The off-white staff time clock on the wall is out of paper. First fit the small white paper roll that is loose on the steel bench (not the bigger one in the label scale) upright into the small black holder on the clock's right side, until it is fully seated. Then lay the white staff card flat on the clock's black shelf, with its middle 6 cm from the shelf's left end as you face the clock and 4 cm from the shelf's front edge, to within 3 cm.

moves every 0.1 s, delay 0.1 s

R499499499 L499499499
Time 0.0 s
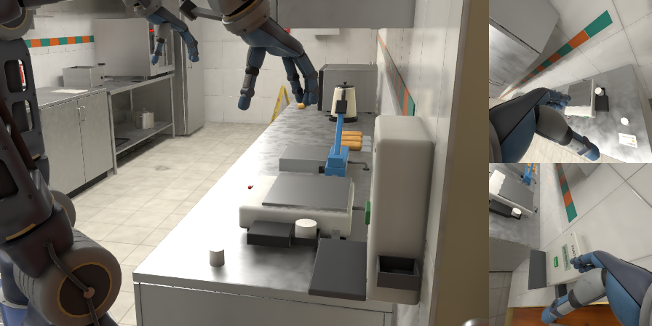C515 R508523427500600500586500551080t513490603i518589604m503590605r489590602e413496387 L460517543500600500414500449080t513510603i518411604m503411605r489410602e395491466

Rm500499500
Ri498500500m500484499r500491501
Ri496500500m500463488r500464495
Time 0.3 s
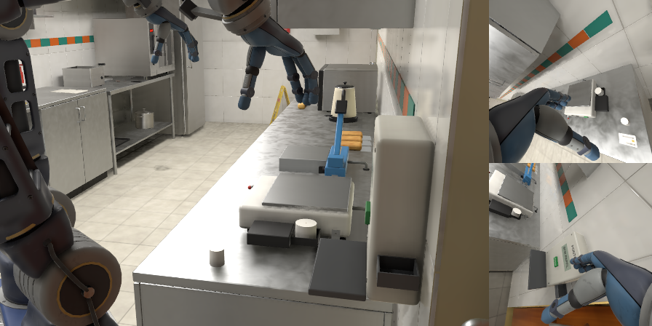C515 R508523427500600500586500551080t513490603i517589604m503586605r489588602e413496387 L460517543500600500414500449080t513510603i518411604m503411605r489410602e395491466

Ri496500500m501453468r502446473
Ri497500500m502464463r502456456
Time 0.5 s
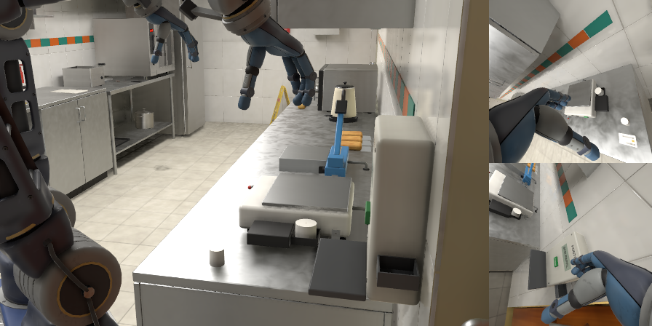C515 R508523427500600500586500551073t513490603i515589604m503562599r489566601e413496387 L460517543500600500414500449080t513510603i518411604m503411605r489410602e395491466

Rm501484473r502480460
Rm501496488
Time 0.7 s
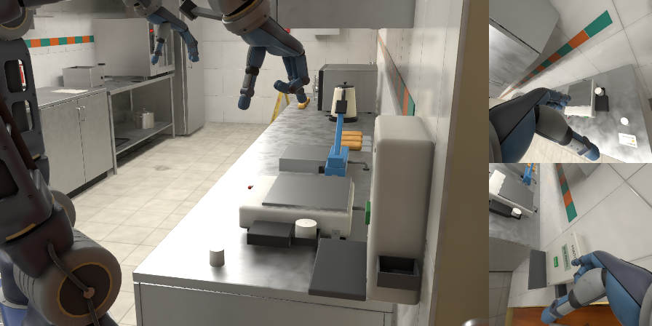C515 R508523427500600500586500551061t513490603i513589604m505537569r491533563e413496387 L460517543500600500414500449080t513510603i518411604m503411605r489410602e395491466

Rm500499494
Rt500501500i500499500m500500496r500500498 Lt500499500i500501500m500501500r500501500
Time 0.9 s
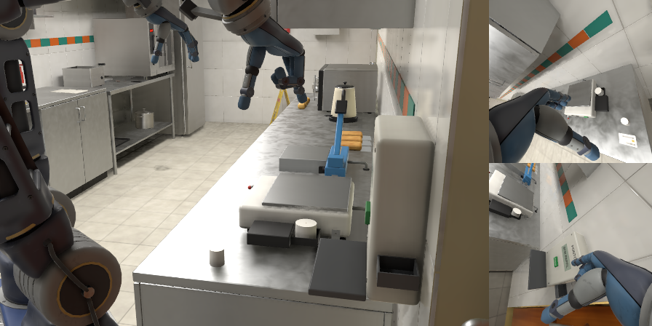C515 R508523427500600500586500551061t513489603i513589604m505537565r491534557e413496387 L460517543500600500414500449080t513510603i518411604m503411605r489410602e395491466

R497504506500499500500t500504501i500496501r500500498 L497502506501498501500t500496501i500502501
R495510515501498500500t500509502i500491502m500500497r500500497 L494506516504495502500t500491502i500505501m500503500r500503500
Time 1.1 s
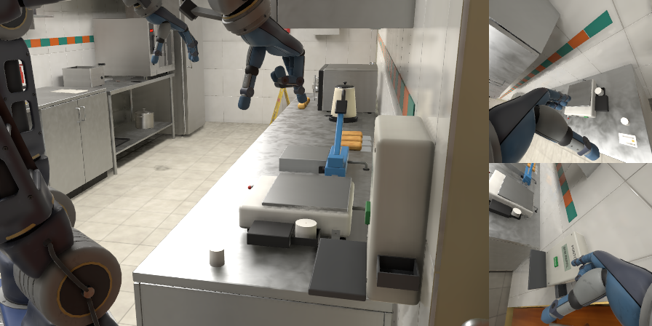C515 R508523428500600500586500551058t513491604i513587604m505537563r491534556e413496387 L460517544499600500414500448080t513509604i518412605m503411605r489411602e395491467

R493517526502496500500t500507502i500494502r500500498 L491511529507491503500t500498501i500502501m500503500r500503500
R491523534502494500500t500503501i500498501m500499500r500500501 L489515538509488504500i500502500m500501500r500501500
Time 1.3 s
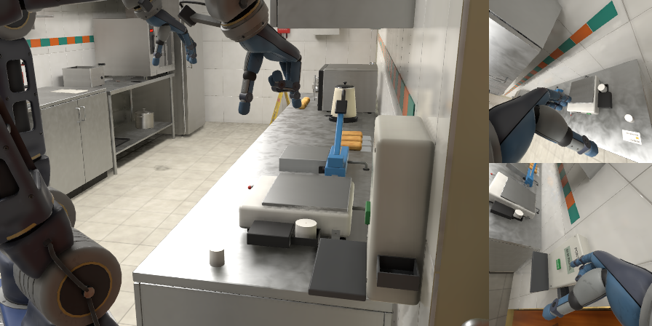C515 R507526431500600501585500553052t513495605i513583605m505537562r491534554e413496387 L459518548498600504416500445079t513505605i518415605m503412605r489412602e395491467

R489527541502493500500t500499500m500500501 L487517543510487505500t500498500i500502500r500503500
R488529543502493499500t500498499i500502499 L486517545510488505500t500491501i500505501m500502500r500506500
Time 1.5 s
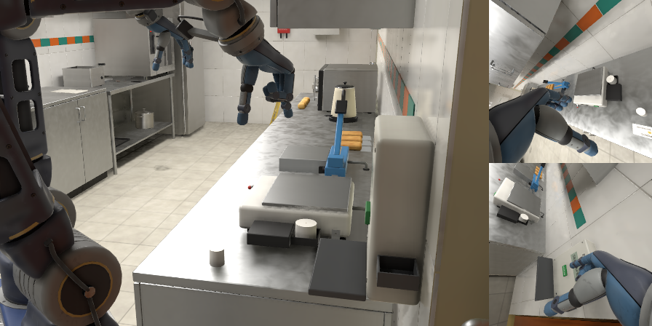C515 R505533442500600502582499558050t513496605i513582606m505536562r491534555e414496387 L456523560493599512424502436078t513506605i518416605m503413605r490413602e398490470

R488530544503493499500t500502499i500498499 L485517546511489506500t500496500i500503500m500505500r500505500
R488529543503494499500i500498499 L483517546512489506500t500498499i500503500r500504500
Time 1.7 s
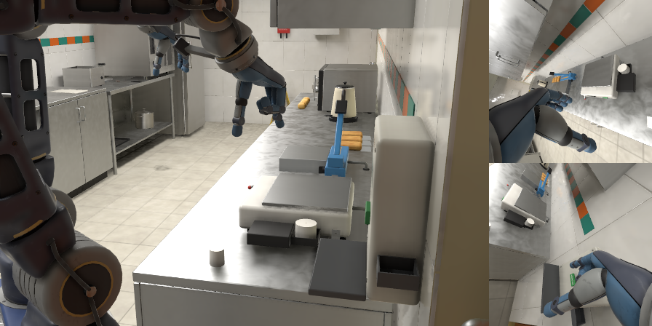C515 R503539451500600504579497562050t513496605i513581606m505537562r491534556e415495388 L453527570487598518429504430070t513500605i518419606m503415605r490418602e401491474

R488529543502494499500t500504500i500500499 L481517546514490506500t500499499i500503499m500505500r500504500
R488529544502493499500t500505500i500501498 L480517547515492506500t500497500i500503500m500505500r500505500
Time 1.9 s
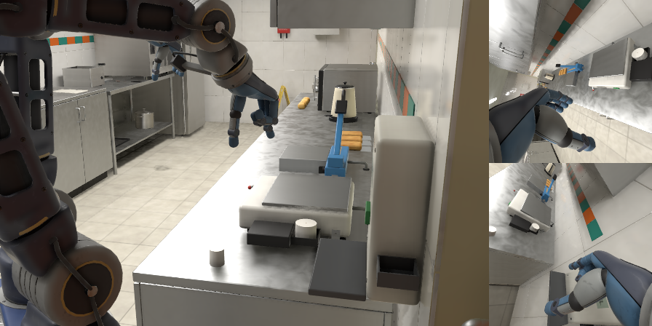C515 R501546461501600505576496565046t513499604i513577607m505537562r491534556e418494391 L449530580482595526434508425068t513500604i518421606m503418605r490420602e404491477

R489529544502493499500t500505500i500496498 L481517547515494507500t500495500i500504500m500505500r500505500
R489529543502493498500t500505500i500502499 L481518546515495508500t500495500i500505500m500506500r500505500
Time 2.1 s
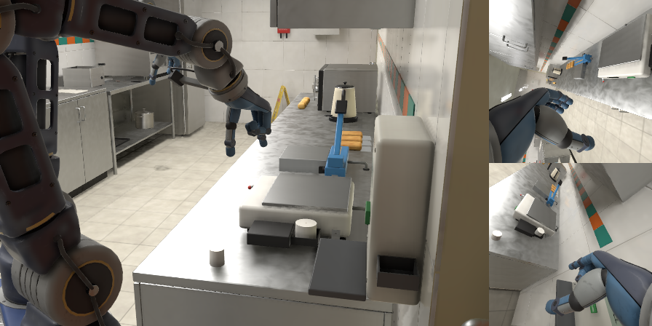C515 R499552471501600506572495569042t513502604i513577606m505537562r491534556e422493394 L445534591476590535437513423063t513498605i518423606m503422605r490423602e407492481

R488529543503494498500t500507500i499500500r500500499 L482520546516498508500t500496500m500505500r500505500
R488529543503494499500t500518499i500487500m500500498r500500498 L484523545516502507500t500495500i500505500m500506500r500506500
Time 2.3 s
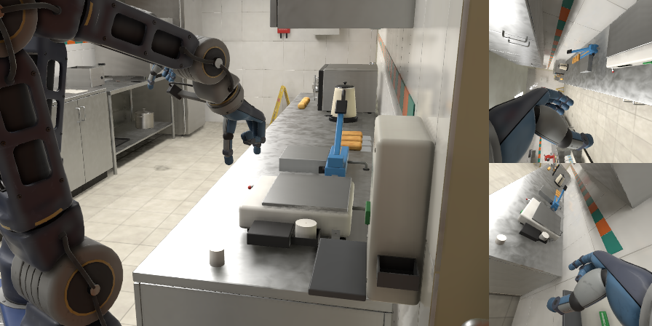C515 R497557478502600507569493572041t513504604i513578606m505537562r491534556e424492397 L442537599471586542438517423058t513495605i518425605m503424605r490425602e408492483

R488529543502494500500t499500500i500497499m501500500r501500500 L486528542515506507500i500510500m500511500r500505500
R488529544502495500500t500496500i500500499r500500501 L490533538514510507500t500495500i500506500m500506500r500506500
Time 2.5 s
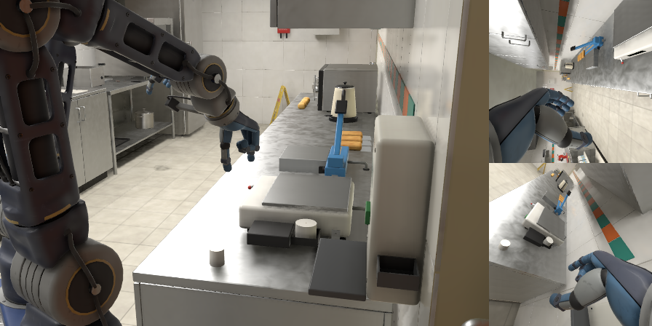C515 R494565490502600509566492575027t513514604i513569606m505537561r492534555e430491405 L438544611467577555434523428050t513492605i518430605m504429605r490430602e413494492

R489528543503495499500i500505499m500500501r500500501 L494537530510513506500t500489500i500511500m500511500r500510500
R489527540503494499500t500496500i500501500 L498539521506515505500t500494500i500503500m500501500r500507500e490511533
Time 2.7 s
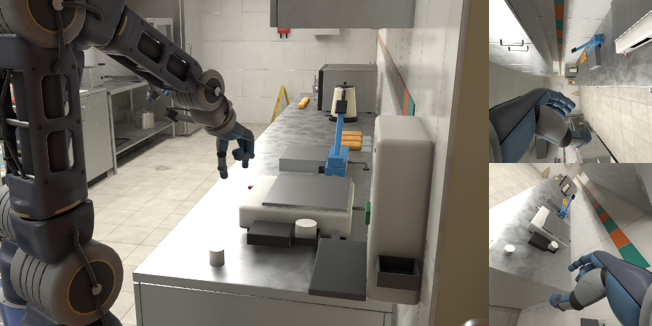C515 R492571499502599511563490577036t513507605i513574605m506537562r492534556e436490413 L438552618469571564426525437041t513488605i518435605m504434605r490434602e414497499

R489527540503494500500 L500541513502517503500t500499500i500503500m500503500r500503500e484511531
R489528542503493500500 L503546505499518501500t500497500i500506500m500505500r500505500e480512531
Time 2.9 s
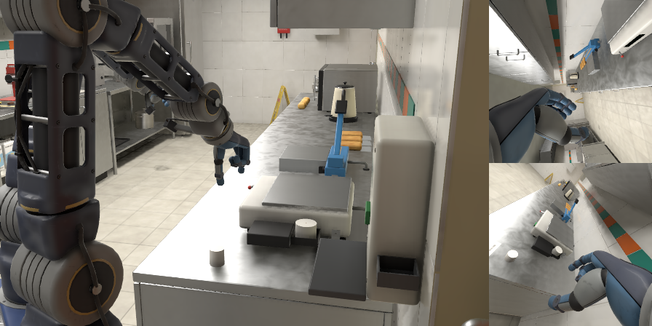C515 R491577508501599513559489580037t513505605i513574605m505537562r492534556e441491420 L438561622475569568419524447036t513485605i518437605m504436605r490438602e411499505

R488529543503493500500 L502547498496518500500t500491500i500506500m500505500r500505500e477512529
R488530542504493501500 L502547491493517500500t500495500i500506500m500505500r500505500
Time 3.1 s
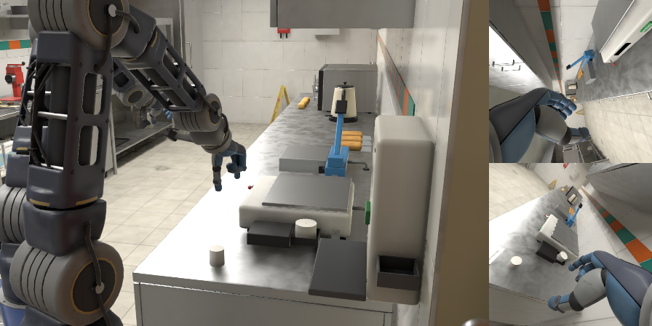C515 R488583517501599515555487583037t513505605i513574605m505537562r492534556e445493429 L439571622484570569412522457029t513483605i518442606m504440605r490441602e406502512

R489532541504493501500 L502546485491517499500t500495500i500504500m500505500r500504500
R491534539504493500500 L501544481489516498500t500496499i500503499m500502499
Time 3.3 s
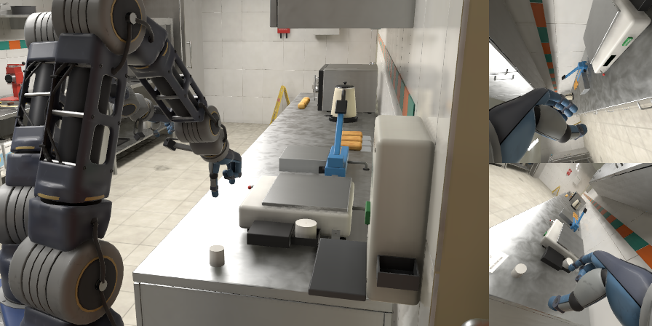C515 R486590526499598518551485585037t513505605i513574605m505537562r492534556e450496438 L440581619493575566408520467023t513479605i518444606m504442605r490443602e402504517

R490536538503493500500 L499541478487515497500t501487497i500507498m500503499
R491539535503494502500 L497539475487513497500t500497500i500502500m500501500
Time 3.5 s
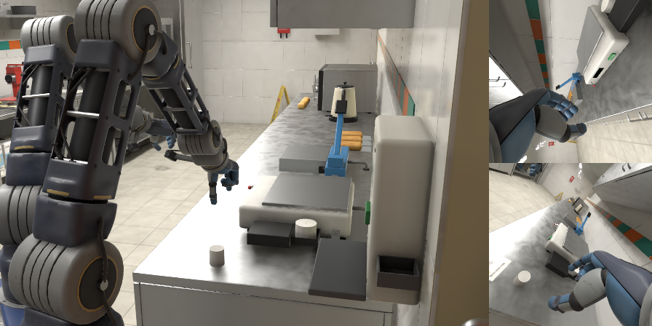C515 R485596533498598519547484587037t513505605i513574605m505537562r492534556e452498443 L440589616499579561406519474020t513477604i517446605m504444605r490444602e400505519

R492541531503495503500 L496537471486512497500t500492498i500505499m500503500
R494544527503496503500 L495534469485512497500t499505501i500497501m500501500
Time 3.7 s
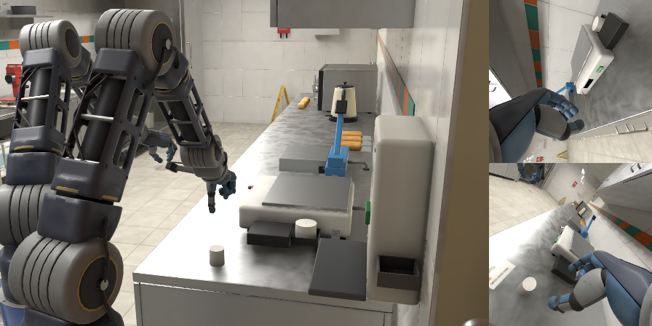C515 R483605541496598521544483588037t513505605i513574605m505537562r492534556e456503452 L440597610506585553404519481013t513472604i518448605m504445605r490445602e397508522

R494543523502497502500 L494531467485512497500
R496539518501498502500 L493529465484510497500i500496501
